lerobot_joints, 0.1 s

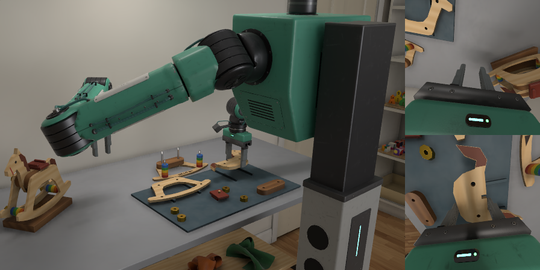R joints 51 42 -85 116 -126 83 -15, 426 -152 69, 0 1 -100, 100 0 0, 67. L joints 47 53 -53 102 67 -95 40, 560 333 177, 0 -1 -100, 1 100 -1, 34. Torso joints 721. Base. Camera -684 951 673, 73 -61 -31, -64 -77 2
{"right_j1.pos": 50.8, "right_j2.pos": 42.1, "right_j3.pos": -85.0, "right_j4.pos": 116.2, "right_j5.pos": -125.5, "right_j6.pos": 83.2, "right_j7.pos": -15.3, "right_grip.pos": 61, "left_j1.pos": 47.1, "left_j2.pos": 52.9, "left_j3.pos": -53.4, "left_j4.pos": 102.5, "left_j5.pos": 66.5, "left_j6.pos": -94.8, "left_j7.pos": 40.1, "left_grip.pos": 31, "t1.pos": 721.0, "forward.pos": 0.0, "left.pos": 0.0, "turn_left.pos": 0.0}

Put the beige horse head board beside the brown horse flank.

{"right_j1.pos": 54.8, "right_j2.pos": 37.0, "right_j3.pos": -82.7, "right_j4.pos": 110.2, "right_j5.pos": -121.1, "right_j6.pos": 85.8, "right_j7.pos": -17.7, "right_grip.pos": 53, "left_j1.pos": 47.1, "left_j2.pos": 52.9, "left_j3.pos": -53.4, "left_j4.pos": 102.4, "left_j5.pos": 66.5, "left_j6.pos": -94.7, "left_j7.pos": 40.0, "left_grip.pos": 31, "t1.pos": 721.0, "forward.pos": 0.1, "left.pos": 0.2, "turn_left.pos": 0.0}
